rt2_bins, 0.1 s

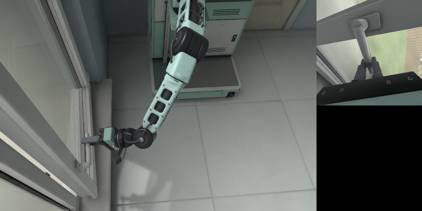R 810 -568 605, -8 -96 -27, 2 -27 96, 17. Camera 1182 -359 1482, -50 7 -86, 8 100 3

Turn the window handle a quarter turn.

0 123 146 127 121 128 127 255
